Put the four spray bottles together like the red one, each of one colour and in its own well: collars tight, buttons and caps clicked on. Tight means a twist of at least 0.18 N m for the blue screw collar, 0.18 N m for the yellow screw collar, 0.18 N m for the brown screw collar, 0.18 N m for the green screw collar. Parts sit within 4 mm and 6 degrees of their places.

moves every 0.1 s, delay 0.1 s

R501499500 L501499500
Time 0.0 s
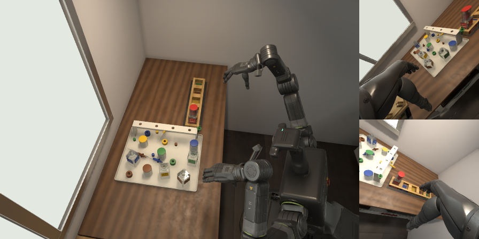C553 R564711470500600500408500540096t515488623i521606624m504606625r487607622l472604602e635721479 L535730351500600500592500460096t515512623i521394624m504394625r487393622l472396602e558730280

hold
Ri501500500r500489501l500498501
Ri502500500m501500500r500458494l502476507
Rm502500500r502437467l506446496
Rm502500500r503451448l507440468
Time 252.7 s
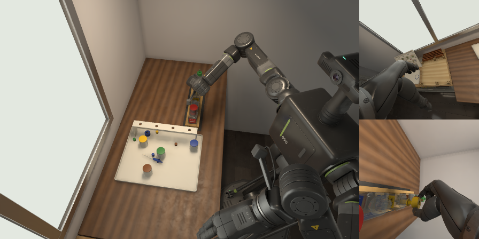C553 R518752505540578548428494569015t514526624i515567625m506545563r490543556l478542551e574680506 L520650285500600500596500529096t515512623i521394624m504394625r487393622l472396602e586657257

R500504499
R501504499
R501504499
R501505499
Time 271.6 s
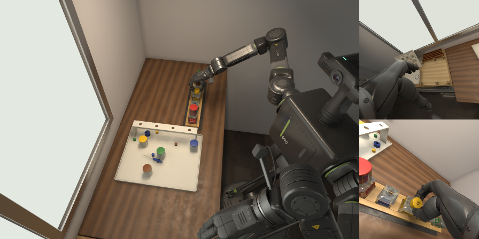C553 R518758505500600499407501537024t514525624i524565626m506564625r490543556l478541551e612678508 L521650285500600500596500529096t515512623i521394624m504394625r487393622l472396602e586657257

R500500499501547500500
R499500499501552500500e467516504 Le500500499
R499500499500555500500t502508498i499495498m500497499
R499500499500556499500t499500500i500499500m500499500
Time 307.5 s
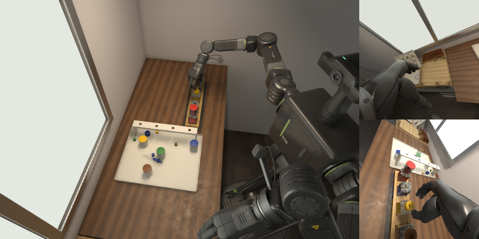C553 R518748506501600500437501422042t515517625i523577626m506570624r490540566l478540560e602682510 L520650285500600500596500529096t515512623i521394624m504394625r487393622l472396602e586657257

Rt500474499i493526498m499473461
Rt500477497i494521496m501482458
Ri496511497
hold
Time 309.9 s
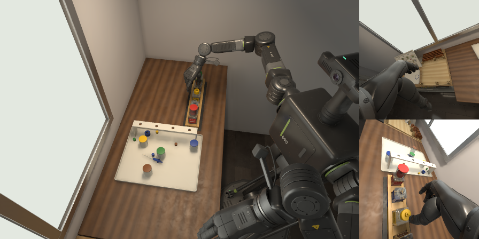C553 R509748497504600496424500435043t515506624i515585625m506543574r490540566l478540560e595681510 L521650285500600500596500529096t515512623i521394624m504394625r487393622l472396602e586657257

R461517463494522497500t500512500i500488500
R461519463494523498500t500510500i500495500
R462520464494523498500t500509500i500494500
R463520464494522498500t500501499i500495499
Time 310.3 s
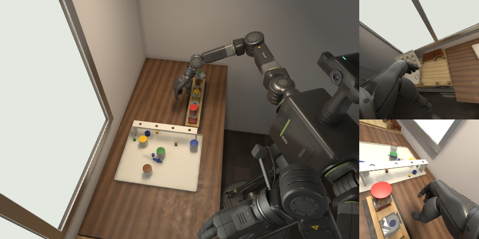C553 R492756482507599485407501463023t515520625i515574626m506543574r490540566l478540560e581681508 L520650285500600500596500529096t515512623i521394624m504394625r487393622l472396602e586657257

R463521464494522499500t501510498i502483497m500500498r500501498l501500498
R463521465494522500500t500499500i500499500m500501500r500501500l501499500
R464521466494522501500t501511498i501492498m500500499r500500499l500500499
R466520467494521501500t500498501i499506501m500500501r500500501l500500501
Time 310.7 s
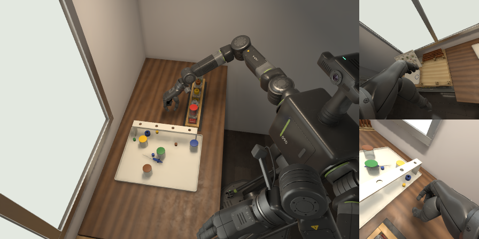C553 R477765467503597474400501493014t515525624i516565625m506544573r491540565l479539559e565685502 L520650284500600500596500529096t515512623i521394624m504394625r487393622l472396602e586657257

R469519469495520501500
R472517473496518501500
R480513481497513501500
R489508489498508501500
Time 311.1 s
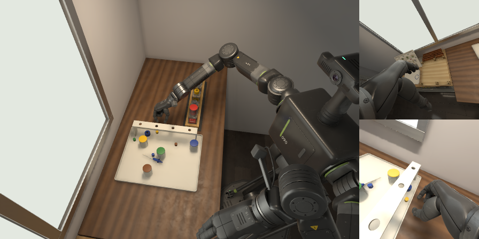C553 R464773454494594467402501519016t515525624i515568625m506543574r491540566l479539560e553691495 L520650284501600500596500529096t515512623i521394624m504394625r487393622l472396602e586657257

R496503496
hold
hold
hold
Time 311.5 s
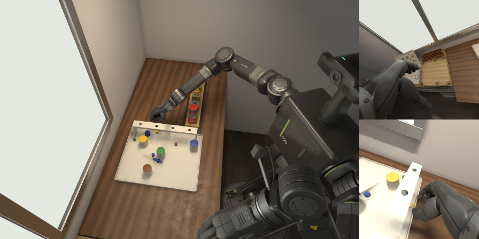C553 R462774452492594467403500524017t515524624i515569625m506543574r491540566l479539560e552692494 L520650285501600500596500529096t515512623i521394624m504394625r487393622l472396602e586657257

hold
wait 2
R502498501
hold
hold
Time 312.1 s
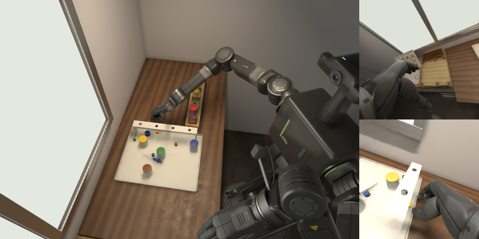C553 R462774453492594467403500524017t515524624i515569625m506543574r491540566l479539560e552692494 L520650284501600500596500529096t515512623i521394624m504394625r487393622l472396602e586657257

R501499499
hold
R501500498
R501503497
R500507495
R498513493
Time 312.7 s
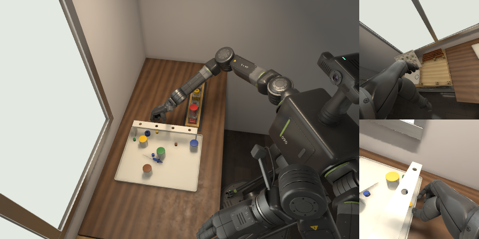C553 R462776452492594467403500524017t515524624i515569625m506543574r491540566l479539560e551693493 L520650284501600500596500529096t515512623i521394624m504394625r487393622l472396602e586657257

R497516492
R498517492
R498513494t500506500i500496500
R500508496
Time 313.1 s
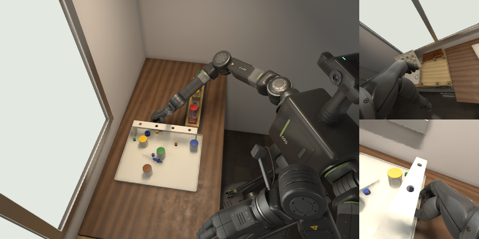C553 R461783449493594467403501524016t515524624i515569625m506543574r491540566l479539560e548697490 L520650284501600500596500529096t515512623i521394624m504394625r487393622l472396602e586657257

R500503498t500506500i500496500
Rt500504500i500496500
R501499499500499501500t500504500i500496500
R501498499500500500500t499504500i500495500
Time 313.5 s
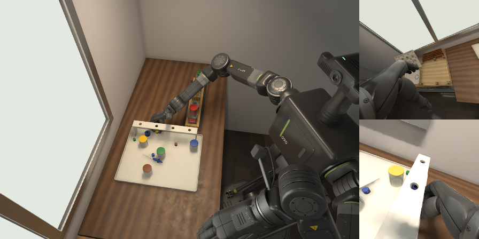C553 R460785448492594467403500524006t515532624i515563625m506543574r491540566l479539560e548698489 L520650284501600500596500529096t515512623i521394624m504394625r487393622l472396602e586657257

Rt499504500i500495500
Rt500502499i500498499
Rt501507498i501494498m500500499r500500499l500500499
Rt502511496i502490496m500500497r500500497l500500497
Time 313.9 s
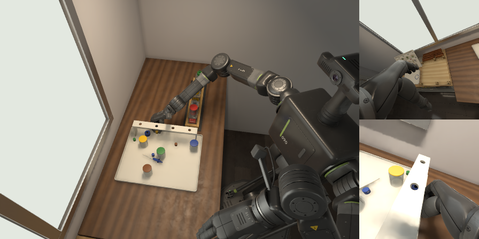C553 R460785448492594467403500524004t515533625i515561625m506543574r491540566l479539560e548698489 L520650284501600500596500529096t515512623i521394624m504394625r487393622l472396602e586657257

Rt502513496i502488496
R501498500i502488496m500500497r499500497l501500497
R502496501m500500497r499500497
R502491502m500500497l501501498
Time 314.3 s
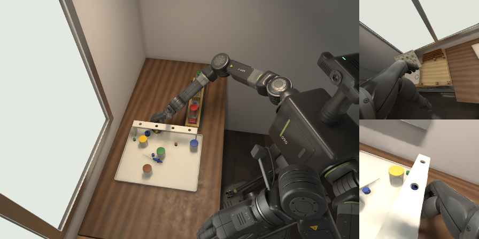C553 R460784448492594467403500524002t515534624i516560625m506544570r490540562l479539556e548698490 L520650284501600500596500529096t515512623i521394624m504394625r487393622l472396602e586657257

R503486504m500500497r500501497l500500498
R504481506
R506478509m500500497r500501497l500500498
R509476511500498500500
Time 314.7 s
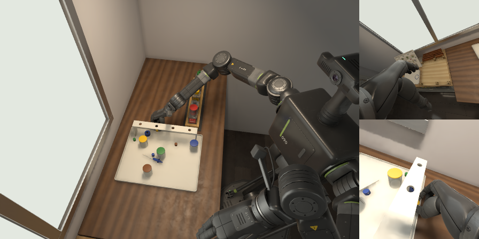C553 R461779451492594467403500524002t515534624i516560625m506544567r490541559l479540554e551694493 L520650284501600500596500529096t515512623i521394624m504394625r487393622l472396602e586657257

R513477514500495500500m500500497r500501498l500501498
R518479518500491500500
R524481522500487500500
R528483525500485500500m500501499r500501499l500501499
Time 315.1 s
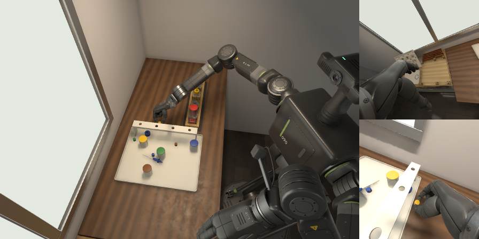C553 R467770457495594466401500515002t515534624i516560625m506544564r490542557l478541552e559688499 L520650284501600500596500529096t515512623i521394624m504394625r487393622l472396602e586657257

R529483527500485500500
R528484526500485500500
R530484527500483500500
R534483531500481500500
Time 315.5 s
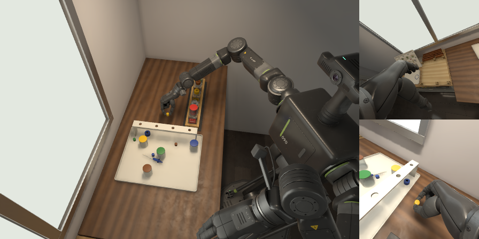C553 R479764469503594466400500494003t515534624i516560625m506545563r490543556l478542551e571684505 L520650285501600500596500529096t515512623i521394624m504394625r487393622l472396602e586657257

R536481532499480500500
R537481534499479500500
R537481534499479500500e522497506
R537482534500479500500e519500505
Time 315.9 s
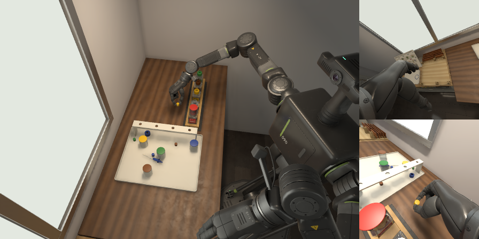C553 R494757483511594468406500466003t515534624i516560625m506545563r490543556l478542551e582680508 L520650285500600500596500529096t515512623i521394624m504394625r487393622l472396602e586657257

R538483534500479500500
R537483534500479499500
R535486532500481499500
R530488528500483499500
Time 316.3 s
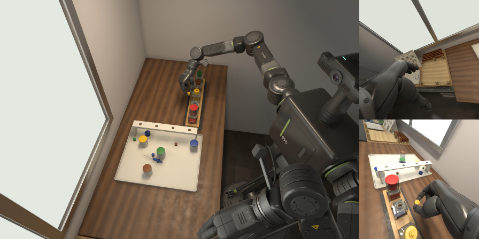C553 R509750497520594472420499440003t515534624i516560625m506545563r490543556l478542551e587679509 L520650285500600500596500529096t515512623i521394624m504394625r487393622l472396602e586657257

R523493520500487499500
R514497512500491499500
R507499506t503513496
R503499502500498499500
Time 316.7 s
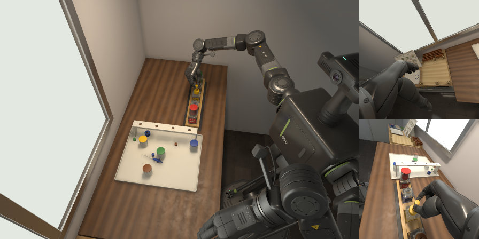C553 R518748505524594475430499428003t515534624i516560625m506545563r490543556l478542551e588680509 L520650285500600500596500529096t515512623i521394624m504394625r487393622l472396602e586657257

R501499500
hold
hold
hold
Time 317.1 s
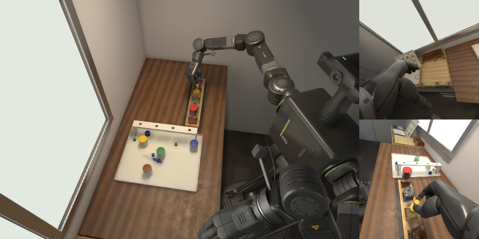C553 R518748506525594475431499428003t517535624i516560625m506545563r490543556l478542551e587680509 L520650285500600500596500529096t515512623i521394624m504394625r487393622l472396602e586657257

hold
R500499498
hold
hold
R500499499
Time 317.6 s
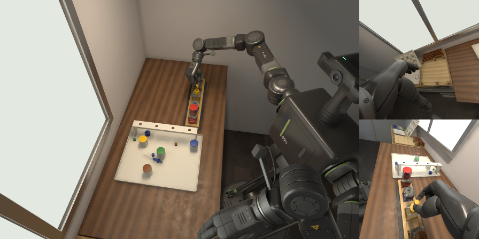C553 R518748506525594475431499428003t517535624i516560625m506545563r490543556l478542551e587680509 L520650285500600500596500529096t515512623i521394624m504394625r487393622l472396602e586657257

hold
Rt501515495i502486495
R500500500t502523491i504478491
R499501501t502524490i504477490
R499502501i501476489
R500503500t506523491i498476489
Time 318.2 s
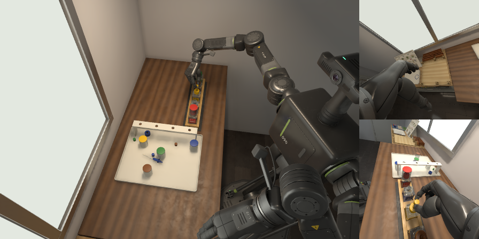C553 R518749506525594475431499428001t512536623i519560625m506545563r490543556l478542551e586680509 L520650285500600500596500529096t515512623i521394624m504394625r487393622l472396602e586657257

R501504500501500500500t508523490
R500504499
R500504499
R500504499t508523490
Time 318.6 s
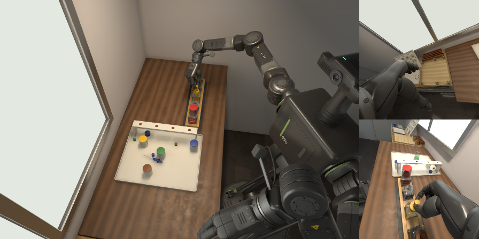C553 R517751506525594476431500428001t514536623i519560625m506545563r490543556l478542551e585680509 L520650285500600500596500529096t515512623i521394624m504394625r487393622l472396602e586657257

R501498499
R500497499
hold
hold
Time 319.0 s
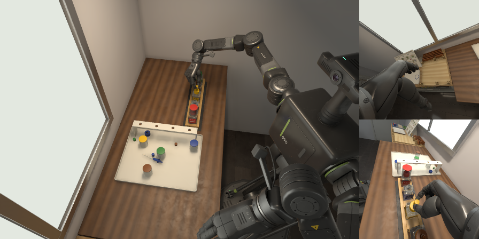C553 R518751506525594476431500428001t517536624i519560625m506545563r490543556l478542551e586680509 L520650285500600500596500529096t515512623i521394624m504394625r487393622l472396602e586657257

hold
hold
R501498499500502500500
R500498499500507500500
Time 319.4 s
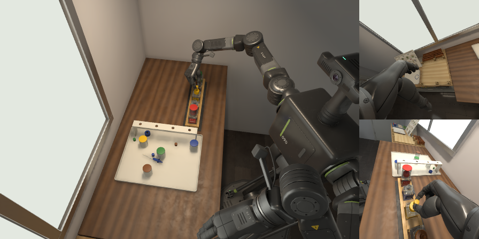C553 R518750506525594476430500428001t517536624i518560625m506545563r490543556l478542551e586680509 L520650285500600500596500529096t515512623i521394624m504394625r487393622l472396602e586657257

R501499499500508500500
R501499499500503500500
R501499498500496500500
R500499499500489500500
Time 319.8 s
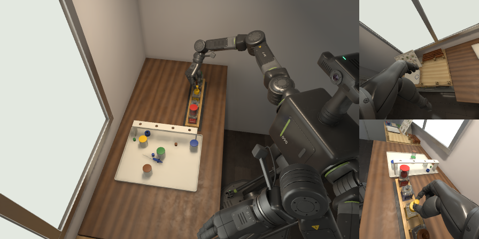C553 R518750506524594475427500432001t517536624i518560625m506545563r490543556l478542551e587679509 L521650285500600500596500529096t515512623i521394624m504394625r487393622l472396602e586657257

R500500500500487500500t505524490
R499500500500490500500
R499500499500497500500
R500499499500505500500
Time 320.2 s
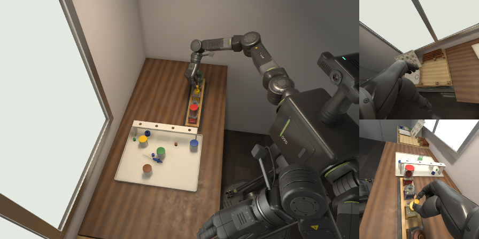C553 R517751506527594478437500423002t519535624i518560625m506545563r490543556l478542551e583681508 L520650285501600500596500529096t515512623i521394624m504394625r487393622l472396602e586657257

R501499499500511500500
R501499498500513500500
R502500498500510500500
R502500499500503500500
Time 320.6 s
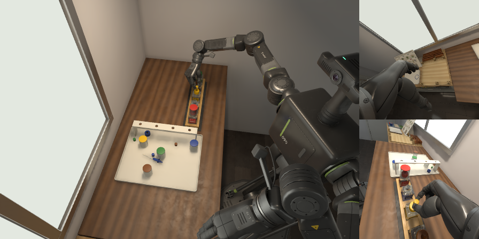C553 R518751506523594474426500433002t519535624i518560625m506545563r490543556l478542551e588679509 L520650285500600500596500529096t515512623i521394624m504394625r487393622l472396602e586657257

R501500499500495500500
R500500499500489500500
R499500499500487500500
R499500500501490500500
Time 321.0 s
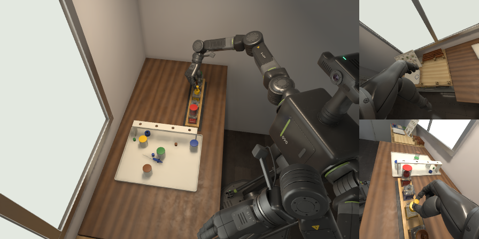C553 R518751506526594476434499425002t520535624i518560625m506545563r490543556l478542551e584680508 L520650285500600500596500529096t515512623i521394624m504394625r487393622l472396602e586657257

R499500499501497500500
R501500499500505500500t501523490
R502500499500508500500
R502500499500505500500
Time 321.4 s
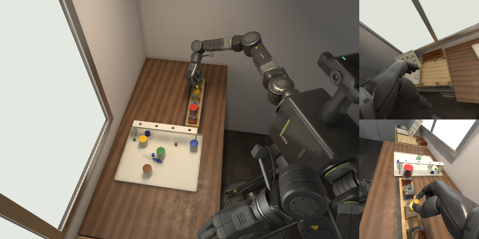C553 R517751506525594476432500427002t520536624i518560625m506545563r490543556l478542551e585680508 L520650285500600500596500529096t515512623i521394624m504394625r487393622l472396602e586657257

hold
hold
hold
R500501499
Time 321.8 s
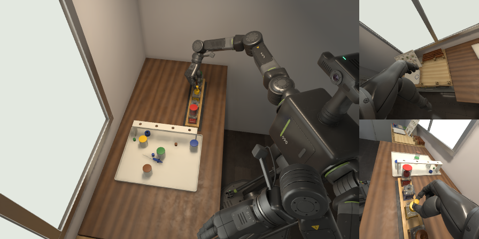C553 R518751506525594476431500428002t520536624i518560625m506545563r490543556l478542551e585680508 L520650285500600500596500529096t515512623i521394624m504394625r487393622l472396602e586657257

R500503499
R501504499
R501505499
R501506499
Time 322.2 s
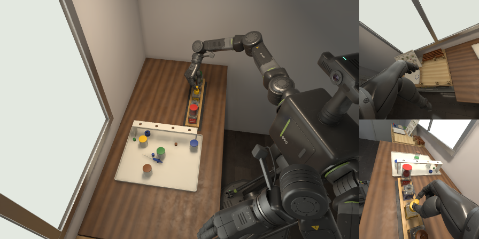C553 R517752506525594476431499428002t520536624i518560625m506545563r490543556l478542551e585680508 L520650284500600500596500529096t515512623i521394624m504394625r487393622l472396602e586657257

R501506499
hold
R501503499
hold
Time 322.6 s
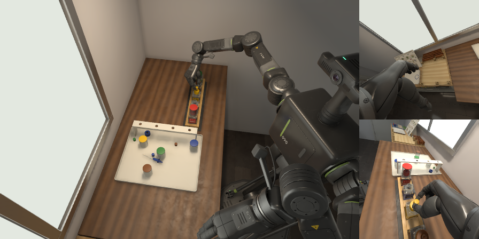C553 R517753506525594475431499428002t520535624i518560625m506545563r490543556l478542551e584680508 L520650285500600500596500529096t515512623i521394624m504394625r487393622l472396602e586657257

Rt501523491
R500499499500500500500
hold
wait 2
R500499499
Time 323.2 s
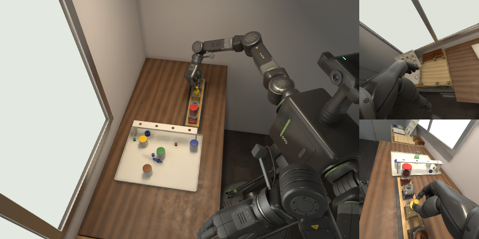C553 R517753506525594475431499428002t519535624i518559625m506545563r490543556l478542551e584680508 L520650285500600500596500529096t515512623i521394624m504394625r487393622l472396602e586657257

hold
R500499499
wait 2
R501501499t500512496i500487495
R502503499500499500500t501500500i500499500
R502503499t500499500i500501500
R501503499501500499500t500499500i501501500
